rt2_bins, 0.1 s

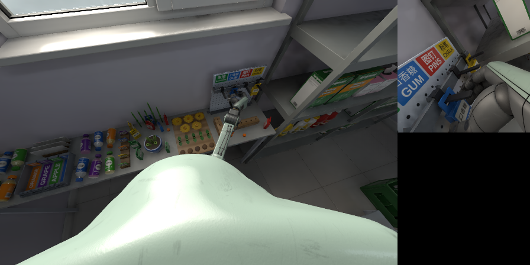R 723 -341 1029, 94 10 -33, 12 -99 2, 46, tips 20 23 149, 31 89 150, 8 88 150, -14 51 68. Base. Camera 96 -10 1679, 50 -7 -87, -14 -99 0

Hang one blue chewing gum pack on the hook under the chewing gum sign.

0 128 128 128 128 128 128 187 128 127 128 128 128 128 128 128 128 128 128 130 128 128 128
